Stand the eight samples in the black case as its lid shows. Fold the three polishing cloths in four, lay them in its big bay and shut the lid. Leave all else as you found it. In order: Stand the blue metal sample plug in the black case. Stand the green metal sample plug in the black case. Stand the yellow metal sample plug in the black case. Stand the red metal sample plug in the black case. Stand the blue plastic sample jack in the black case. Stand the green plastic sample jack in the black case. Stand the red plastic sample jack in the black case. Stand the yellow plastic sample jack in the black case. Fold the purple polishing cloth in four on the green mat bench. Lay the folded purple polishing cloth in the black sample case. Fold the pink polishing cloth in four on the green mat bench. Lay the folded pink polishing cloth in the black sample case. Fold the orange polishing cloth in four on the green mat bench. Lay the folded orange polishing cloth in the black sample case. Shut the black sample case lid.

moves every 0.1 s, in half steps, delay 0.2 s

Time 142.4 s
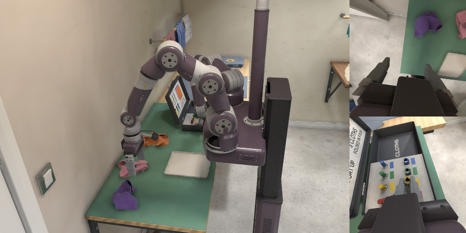C528 R534745694516567573598500479017e521639660 L450693501500600501524499597094e491580500

hold
R504502498498500500500
R504504496
hold
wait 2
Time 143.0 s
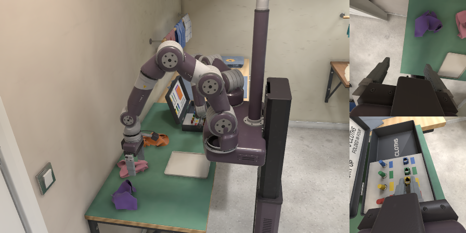C528 R535746693516568572598500479017e521639660 L450693501500600501524499597094e491580500

hold
R502500498
R502504498
R502508498
R500510498
R500510500
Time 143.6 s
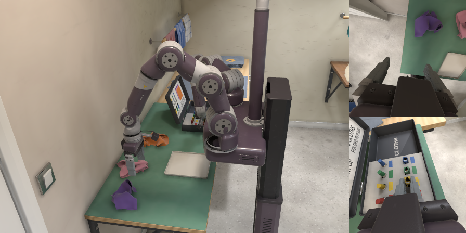C528 R535747693516568572598500479017e521640660 L450693501500600501524499597094e491580500

hold
hold
hold
hold
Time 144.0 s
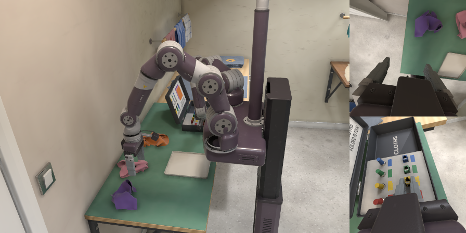C528 R534749693516568572598500479017e521642660 L450693501500600501524499597094e491580500

R502498498500500500513
hold
hold
hold
hold
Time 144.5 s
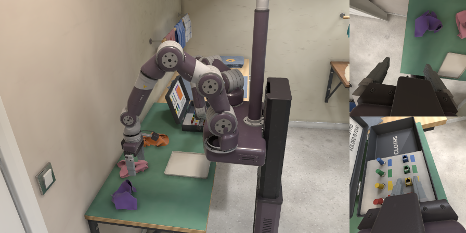C528 R534749693516568572598500479030e521642660 L450693501500600501524499597094e491580500

hold
R498474486500496500508 L496504500502500502500
R493450475500490502518 L490510503504500502495
R483432460500482502500 L486516504506500501500
R476428450502474500500 L485518506506502501496
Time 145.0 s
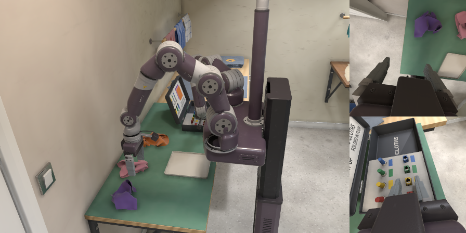C528 R533742690512568573599500484048e521637659 L448695502499600502524498597089e490581500

R468440449502468500500 L481520506506502503500
R462460452502466500500e485480490 L481520506506500503496e490510499
R460476454502464502500 L481520508508500503500
R461482456502462502503 L481520510508500503497
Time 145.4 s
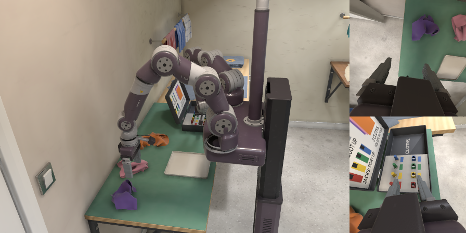C528 R527732681498567574600500503048e518628656 L445699503498600506525495597082e486585499

R459484457502462502500 L481520508506500503500
R458484455502462502500 L483518508506502503497
R458484455504462502500 L483518508508502503500
R458484455504462502500 L481520508508500503496
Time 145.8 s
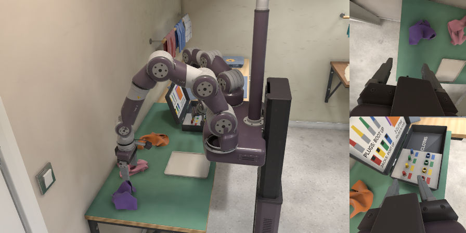C528 R519729672478566572596500529051e516629654 L440703506496599511526490596076e482589499

R458484455502462502500 L481520508506500503500
R458484453502460502500 L481520508506500503497
R460486452502460502500 L481518508507500505500
R462486452500462504500 L483520508508500503497
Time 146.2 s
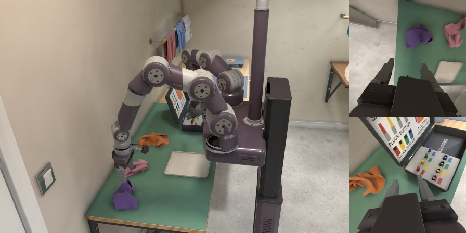C528 R510726663459565565585500553051e515629653 L436707508495599516526486595069e478594498

R464486452500462504500 L481518508508500503500
R464486452502460502500 L481520508506500503497
R466486450502460502500 L481520508506500503500
R468488449500462504500 L481518508508500503496
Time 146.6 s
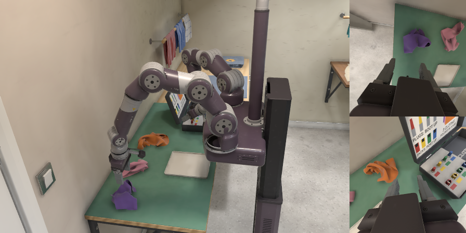C528 R502723653443563552567500574051e515629653 L431712510493597521527482595063e474599498

R470488449500462504500 L481518508508500503500
R470490447500460502500 L481518508506500503497
R472490447500460502500 L483520508506500503500
R474490447500462502500 L483518508506500503497
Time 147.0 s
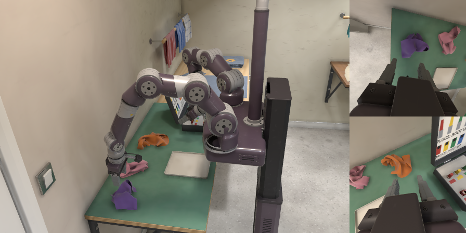C528 R496721643430562535545500589051e516627653 L427716512491596526527477594056e471604497

R476490447500462502500 L481518508506500503500
R476492447500460502500 L483520508506500503497
R478492446498460504500 L483520508506500503500
R480494446498462504500 L483520510506500503497
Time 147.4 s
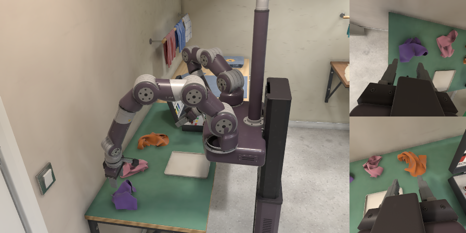C528 R490719632423562516520499598051e516625652 L423721514490595530528474592050e468610497

R482494446500462502500 L483520510506500503500
R483494446500460502500 L485520510506498503500
R485494445500460502500 L485522508506498503500
R488496447500462502500 L485522510506500503496
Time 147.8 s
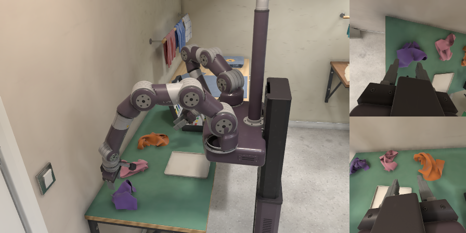C528 R486718621421560494493500600051e514623650 L419725516488593534528470591047e466615497

R489498445498462502500 L485520510
R489498445498462502500 L487522510504500502500
R492498447498462502500 L489522511504498502500
R492498447500462500500 L489524511504498502497
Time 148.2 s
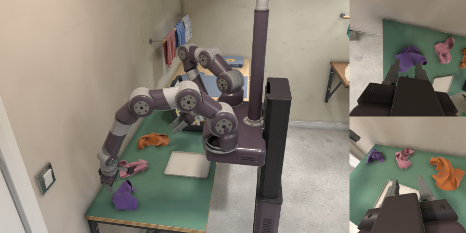C528 R483718610424559473467500594051e510621647 L415730518487592538528467590043e464622497

R494498446500462500500 L491524511504500502500
R494498446498462502500e486492484 L493524509e482524504
R496498446498462502500 L493524511
R496498448500462500500 L495524511500500502500
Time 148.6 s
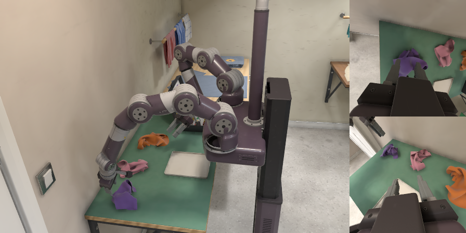C528 R481718599434559454443500582051e505619641 L413736520487591540528465589040e461627497

R496498448500462500500 L497526512
R496498448498462502500 L499524512
R496498448498462502500 L499526512
R496498452498464500500 L497524510
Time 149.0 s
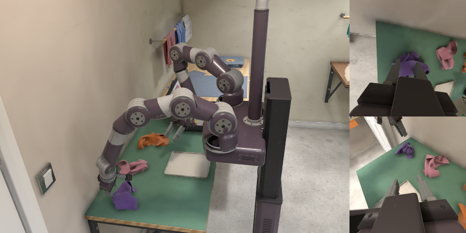C528 R480718588448558437423499563051e499617634 L412741523486591540528465589040e460633499

R497498460498470500500 L499520508
R499498472498478500500 L499512506
R502498486 L500506504
R504498496500496500500
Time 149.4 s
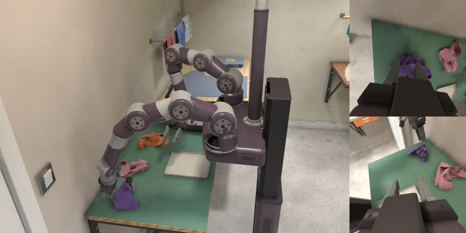C528 R478718580463558427411500545051e494617627 L411746525486591540528465589040e459637500

L504498500
hold
R502498500
hold
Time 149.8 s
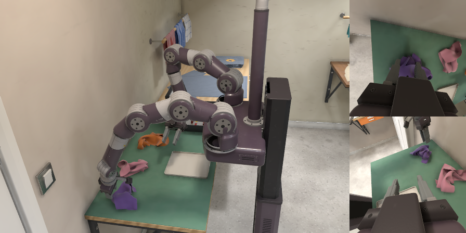C528 R479718579464558426410500544051e493616626 L411746525486591540528465589040e459638500

L504498500
L504496500
hold
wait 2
L498510504
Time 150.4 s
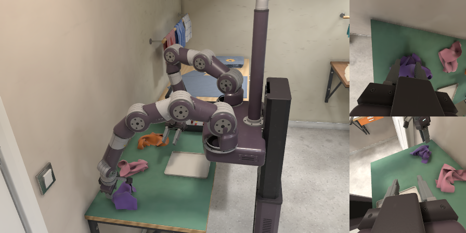C528 R479718579464558426410500544051e493616626 L411746525486591540528465589040e459637500

L495522511
L494532517
L492536519
L494532515
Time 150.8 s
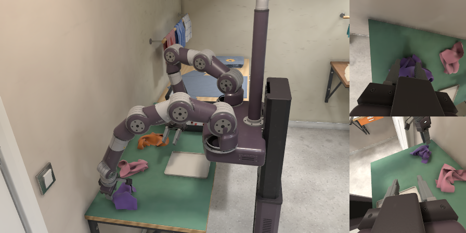C528 R479718579464558426410500544051e493616626 L410750527486591540528465589040e458642502

L495524511
L497510506
hold
L502498500
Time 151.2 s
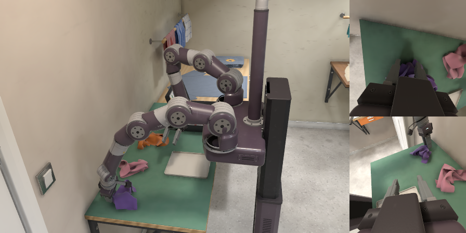C528 R479718579464558426410500544051e493616626 L408756530487591540528465589040e458649503

hold
L502498500500500500490
L502498500500500500490
L502498500500500500490
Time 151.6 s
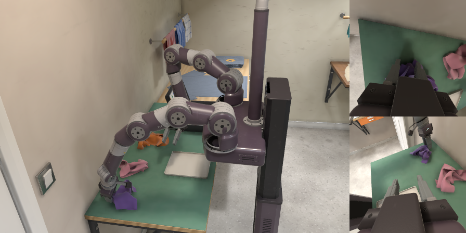C528 R479718579464558426410500544051e493616626 L408756530486591540528465589031e458649503

hold
L502498500500500502490
L502498500500500502490
L504498500500500500497
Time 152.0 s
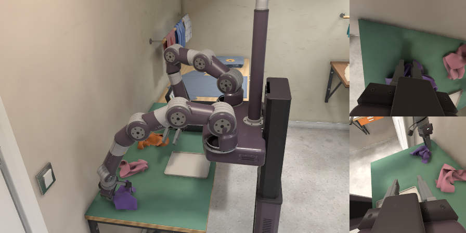C528 R479718579464558426410500544051e493616626 L408756530486591540528465589011e458649503

hold
L502498500500500500503
L502496500500500500495
L502496500500500500495
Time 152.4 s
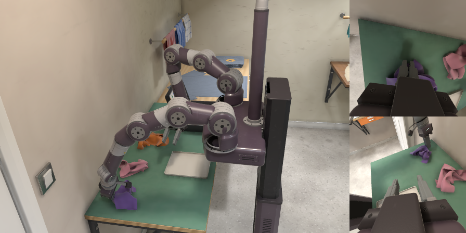C528 R479718579464558426410500544051e493616626 L408756530486591540528465589010e458649503

hold
hold
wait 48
L504474498
L508444497
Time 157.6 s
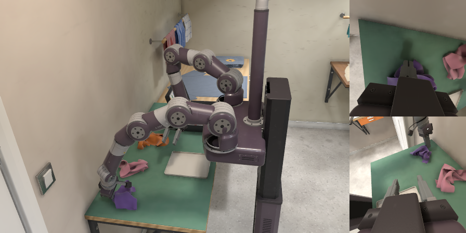C528 R479718579464558426410500544051e493616626 L408756530486591540528465589002e458648503

L510416499500498500500
L514402498500496502500
L520396498498488504500
L526400499495478505500
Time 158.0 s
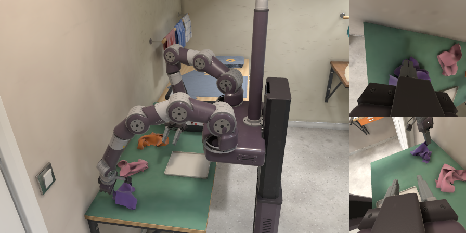C528 R479718579464558426410500544051e493616626 L409744529485590540527465590002e460633503

L528410501493470507500
L528422499493468509500
L530436498493468509500
L530442496491466507500
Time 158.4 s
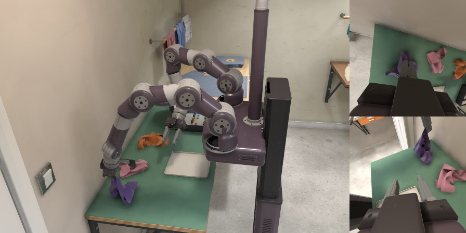C528 R479718579464558426410500544051e493616626 L414724529474591533513469594002e469612506

L532446496491466507500
L532446494491466507500
L532448494489466507500
L530448496489466507500
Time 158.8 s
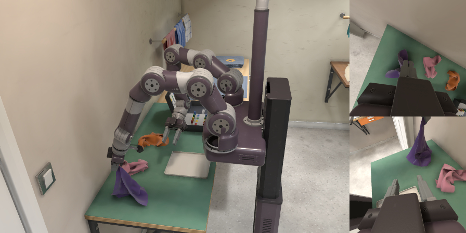C528 R479718579464558426410500544051e493616626 L420712528462590520492475597002e481601510

L528450497489466505500
L528450495489468505500
L528454495491468505500
L526454495491468505500
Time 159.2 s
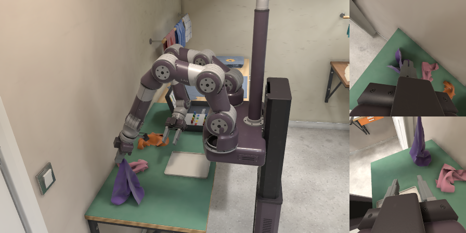C528 R479718579464558426410500544051e493616626 L426702527455589503470481593002e489591515

L525456493488468503500e526474519
Re504500498 L525458493488470503500e522476518
L526462495490470501500e520480518
Re502500500 L522460497490470503500e516480516
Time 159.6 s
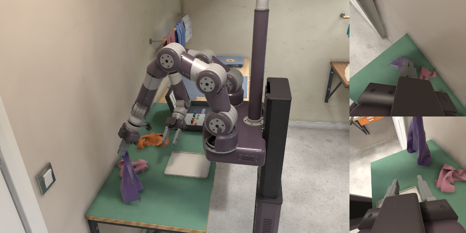C528 R479718579464558426410500544051e494616626 L431693526453587486450487586002e495585518

L522464497490472501500
L520464496490472501500
L520466496492472501500
L518468496492472503500
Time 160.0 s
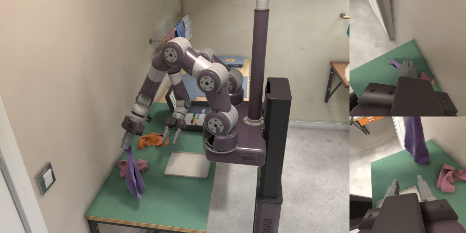C528 R479718579464558426410500544051e494616626 L435685526456585472434491575002e498582521

L518470498492474501500
L518470498492474501500
L516472498492474501500
L514474496492474501500
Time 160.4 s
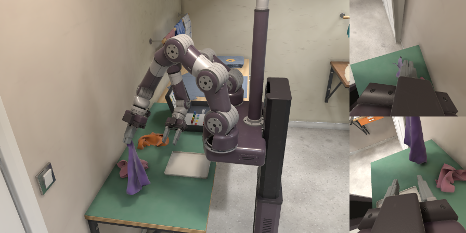C528 R479718579464558426410500544051e494616626 L439679526462583459421494561002e500580524

L514474498492476501500
L514476498492476501500
L514476498494474501500
L514476498494474501500
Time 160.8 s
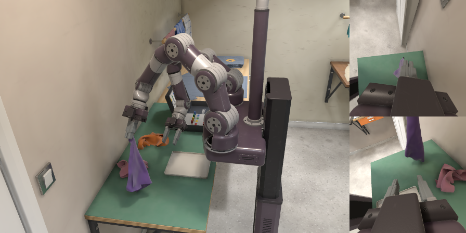C528 R479718579464558426410500544051e494616626 L442673526470581449411497546002e500580526

L514474498494476499500
L514476498494476499500
L512480499494480499500
L510484499496486498500
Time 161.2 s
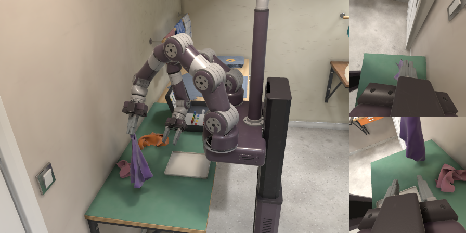C528 R479718579464558426410500544051e494616626 L444668526480578441405499530002e498581528

L508492497498492500500
hold
L502498498498500500500
L502498498
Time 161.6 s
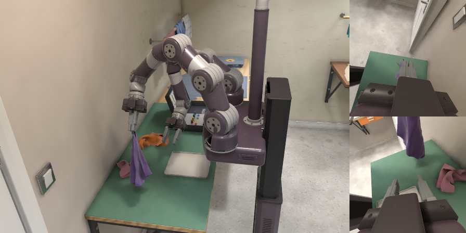C528 R479718579464558426410500544051e494616626 L446666526486577438402500521002e498582528

hold
hold
hold
L502498496
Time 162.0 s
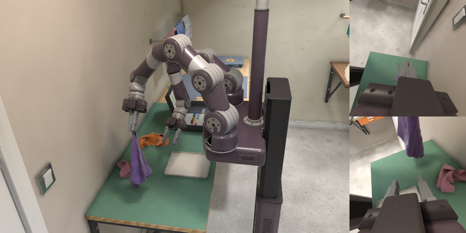C528 R479718579464558426410500544051e494616626 L446666526486576437402500521002e498582529

hold
hold
hold
hold
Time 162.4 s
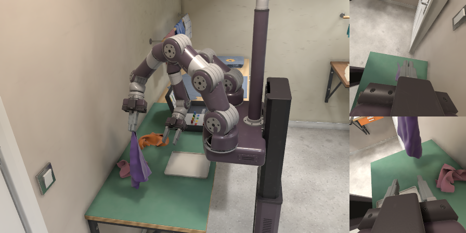C528 R479718579464558426410500544051e494616626 L446666526486576437402500521002e498582529

hold
hold
hold
hold
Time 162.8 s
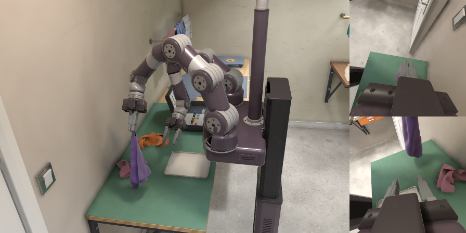C528 R479718579464558426410500544051e494616626 L446666526486576437402500521002e498582529

hold
hold
hold
hold
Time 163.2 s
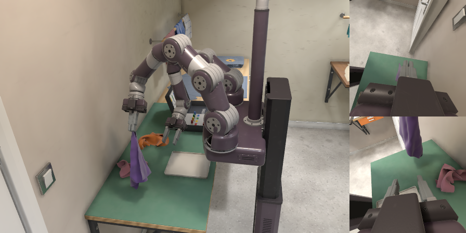C528 R479718579464558426410500544051e494616626 L446666526486576437402500521002e498582529

hold
hold
hold
hold
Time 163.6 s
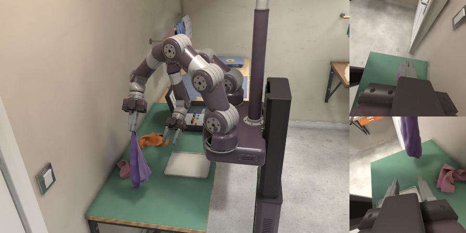C528 R479718579464558426410500544051e494616626 L446666526486576437402500521002e498582529

hold
hold
hold
hold
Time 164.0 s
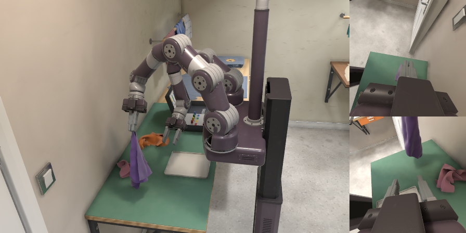C528 R479718579464558426410500544051e494616626 L446666526486576437402500521002e498582529

hold
hold
hold
hold
